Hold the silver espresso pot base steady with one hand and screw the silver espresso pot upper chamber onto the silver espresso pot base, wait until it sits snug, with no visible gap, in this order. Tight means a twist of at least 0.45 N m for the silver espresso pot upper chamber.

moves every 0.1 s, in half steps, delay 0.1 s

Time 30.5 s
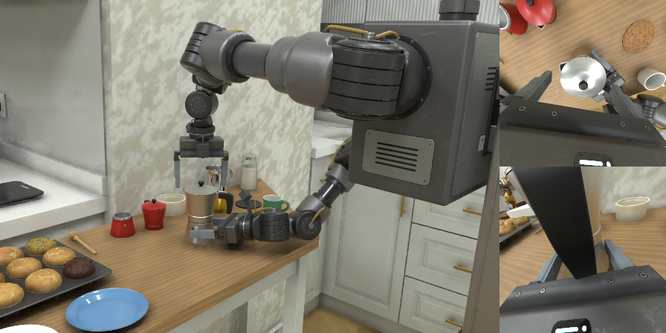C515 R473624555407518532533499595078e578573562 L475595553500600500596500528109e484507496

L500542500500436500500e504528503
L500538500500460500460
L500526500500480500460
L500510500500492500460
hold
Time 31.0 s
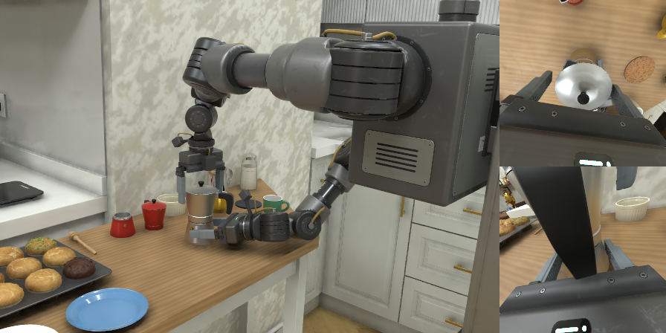C515 R473624555407518532533499594078e578573562 L475603553500600500576500565101e485514497

L502500500502500500460
L500500500500500500490
L500500500500500500490
L500500500500500500490
hold
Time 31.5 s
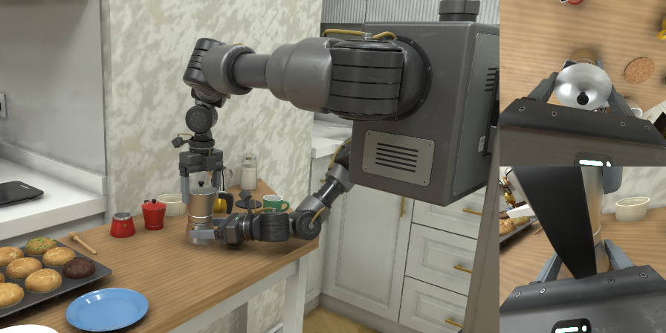C515 R473624554407518532533499595078e578573562 L475604554500600500575500566087e485515497

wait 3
L500502500500512500500
L500504500500536500500
L500508500500564500500
L500510500500586500500
L500508500500600500500
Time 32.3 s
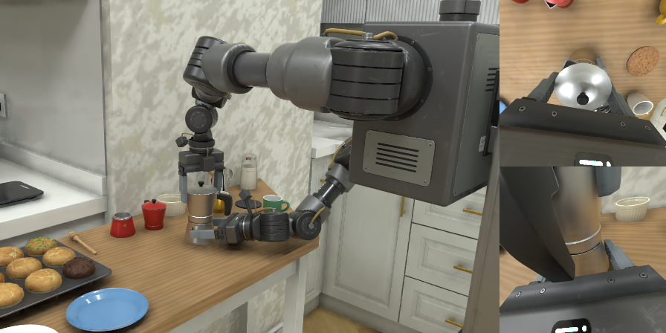C515 R473624554407518532533499595078e578573562 L475604554500600500589500547087e485514497

L500508500500606500500
L500508500500606500500
L500508500500606500500
L500508500498606500500
L500510500498606500500
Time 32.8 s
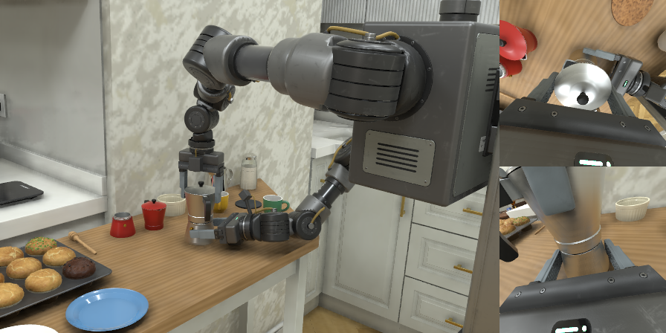C515 R473624554407518532533499594078e578573562 L475604554500600500591500458087e485509497

L500510500500606500500
L500508498500606500500
L500508500500604500500
L500508500500606500500
L500510500500606500500
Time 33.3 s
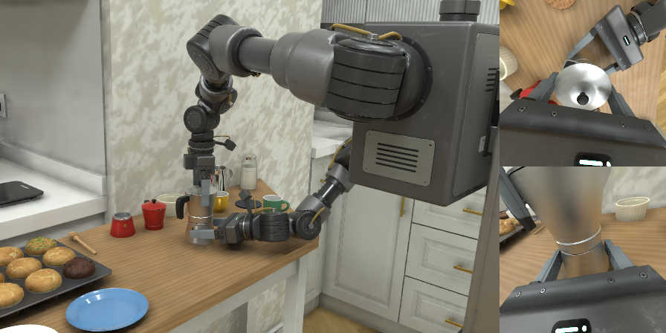C515 R473624554407518533533498594078e578573562 L475604554500600500521500402087e487504498

L500508500500606500500
L500510500500606500500
L500510500500606500500
L500510500500608500500
L498510500500606500500
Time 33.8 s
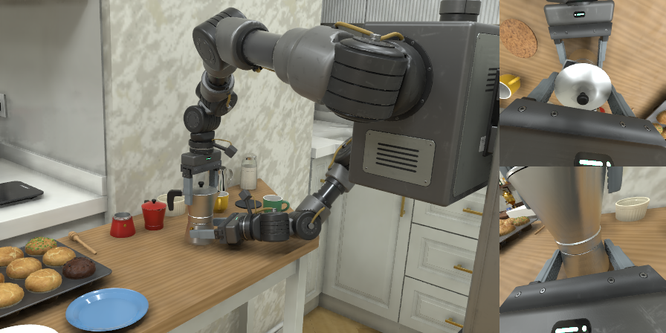C515 R473624554407518533533499594078e578573562 L475604554500600500434500425087e490500499

L498508500500604500500
L498508500500606500500
L500510500500606500500
L498510500500604500500
L498508500500606500500
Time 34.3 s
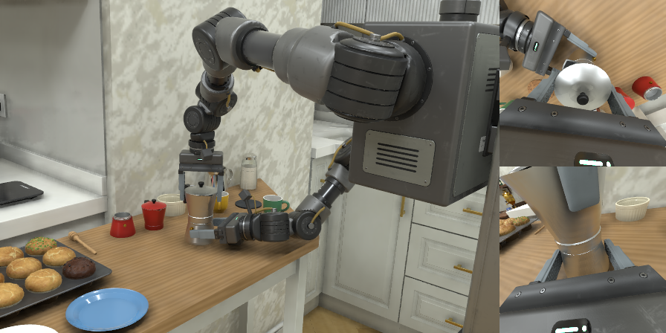C515 R473624554407518533533499594078e578573562 L475604554500600500400500500087e489500499

L498510500500604500500
L498510500500598500500
L498508500500586500500
L498508500500576500500
L498508500500564500500
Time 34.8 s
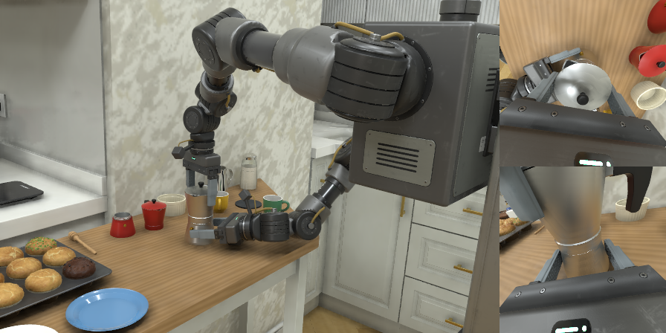C515 R473624554407518533533498594078e578573562 L475604554500600500437500578087e489500499

L498508500500554500500
L500510500500546500500
L500510500500540500500
L500510500500534500500
L500510500500524500500
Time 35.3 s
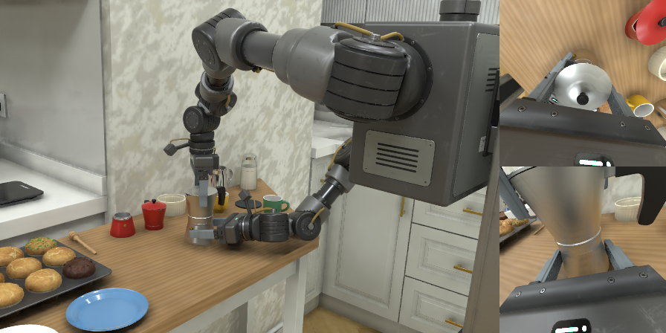C515 R473624554408518534534498594078e578574561 L475604554500600500482500598087e489500499

hold
L500510500500510500500
L500510500500512500500
L500510500500512500500
hold
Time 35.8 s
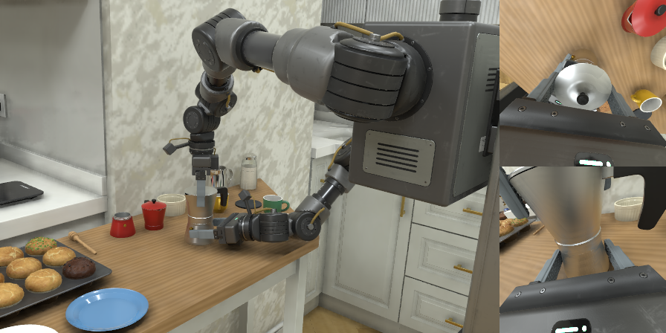C515 R473624554408518534535498594078e578574561 L475604554500600500491500600087e489500499

L500510500500510500500
R500500502500500500500 L500500502500500500500
hold
hold
hold
hold
